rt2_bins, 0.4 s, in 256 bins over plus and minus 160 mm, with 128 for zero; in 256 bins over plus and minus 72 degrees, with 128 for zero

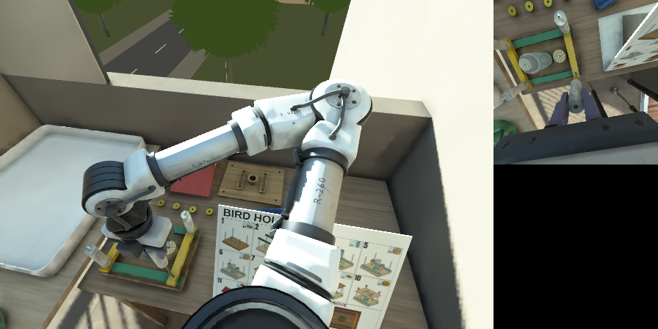R 433 224 227, 0 1 -100, -10 -100 -1, 24. Base. Camera 250 7 717, 68 6 -73, 9 -100 0

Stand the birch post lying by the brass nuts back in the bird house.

0 128 128 95 128 128 128 217 128 128 128
